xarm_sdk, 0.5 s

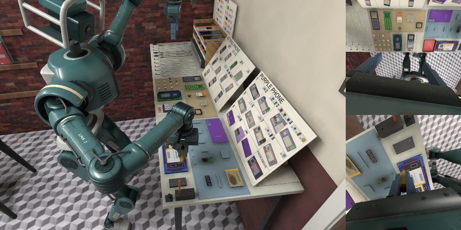R 454 -201 96, 0 -1 -100, -100 -7 0, 13. L 381 263 401, 0 0 -100, 0 -100 0, 110. Base. Camera 488 -760 776, -9 75 -65, 99 11 -2
right.set_servo_cartesian([453.5, -201.3, 96.1, -179.9, -0.5, -86.1])
right.set_gripper_position(99)
left.set_servo_cartesian([380.7, 263.3, 401.0, 180.0, 0.0, 0.0])
left.set_gripper_position(850)
base.move(0.0, 0.0, 0.0)

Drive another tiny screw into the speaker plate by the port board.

right.set_servo_cartesian([453.2, -201.6, 91.6, -179.8, -0.2, -152.4])
right.set_gripper_position(0)
left.set_servo_cartesian([381.4, 263.3, 400.4, 180.0, 0.0, 0.0])
base.move(0.1, 0.1, 0.0)
